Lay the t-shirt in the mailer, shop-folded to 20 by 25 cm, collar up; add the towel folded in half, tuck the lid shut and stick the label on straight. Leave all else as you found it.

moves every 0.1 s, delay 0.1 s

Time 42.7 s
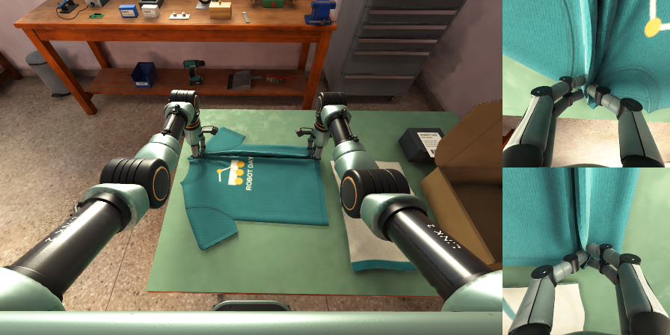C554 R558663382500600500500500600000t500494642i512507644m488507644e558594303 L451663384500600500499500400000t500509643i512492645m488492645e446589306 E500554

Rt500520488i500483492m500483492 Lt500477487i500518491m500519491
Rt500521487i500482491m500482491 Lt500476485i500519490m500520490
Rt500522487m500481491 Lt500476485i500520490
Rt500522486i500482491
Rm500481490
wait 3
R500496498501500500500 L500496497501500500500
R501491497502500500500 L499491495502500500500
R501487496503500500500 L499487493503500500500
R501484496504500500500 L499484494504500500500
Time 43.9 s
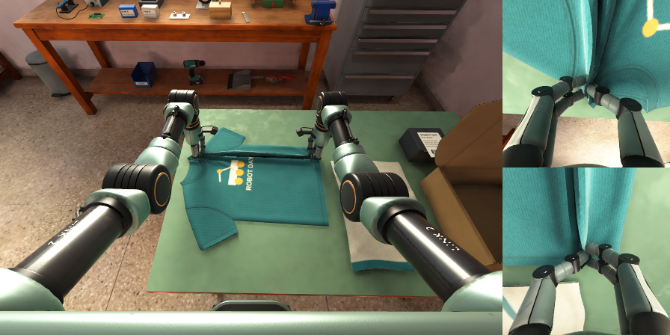C554 R558662382500600501500499600000t500495642i512506644m488506645e558597301 L451662383500600501499501400000t500508643i512492645m488492645e446593303 E500554

R501482497505500500500 L500483495505500500500
R501481498505500500500 L500482496505500500500
R500479498506500500500 L500479498505500500500
R500475498507500500500 L499475499507500500500
R500471498508500500500 L499471498508500500500t500476485
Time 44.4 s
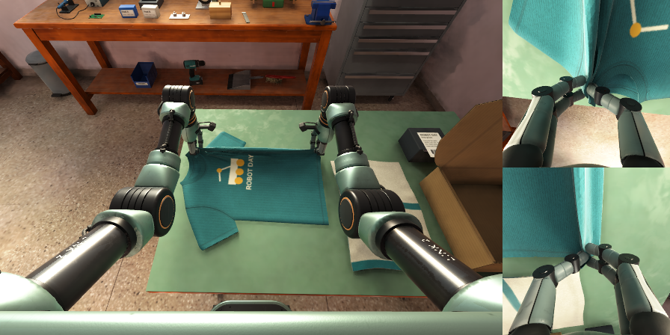C554 R558652381500599511500489599000t500495642i512506644m488506645e558604295 L451652382500599510500510401000t500508643i512492645m488492645e447602296 E500554

R500467498509500500500 L500467497509500500500
R500464497510500500500 L500464498510500500500
R500462498511500500500i500482491 L500462498511500500500
R500461498511500500500 L500460498512500500500
R500458498511500500500 L500459497512500500500
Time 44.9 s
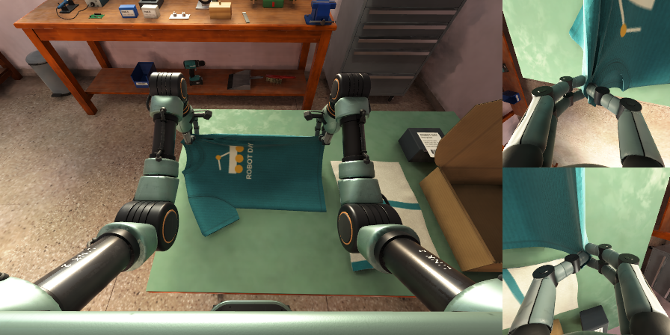C554 R558636381500596527500473596000t500495642i512506644m488506645e558609290 L451637382500596526500526404000t500508643i512492645m488492645e448607291 E500554

R500458498511500500500 L499458498511500500500
R500459498512500500500 L500459498511500500500
R500461498511500500500 L500460498511500500500
R500462498510500500500 L500462498510500500500
R500461500510500500500 L500462500510500500500
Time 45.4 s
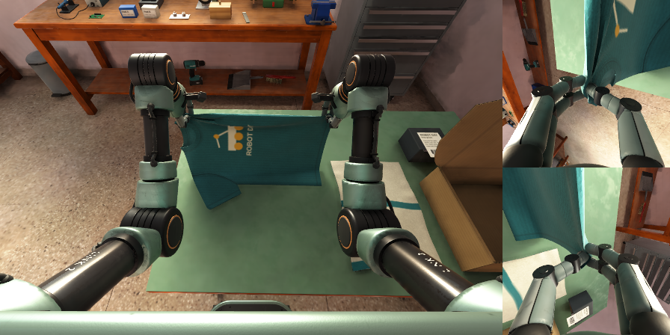C554 R558612381500587549500451587000t500495642i512506644m488506645e558610289 L451612382500587549500549413000t500508643i512492645m488492645e451609290 E500554

R500460502510500500500 L500461502510500500500
R500460505510500500500 L499460505510500500500
R499458507511500500500 L499457507511500500500
R499459509510500500500 L500458509510500500500
R500459511510500500500 L500459511510500500500
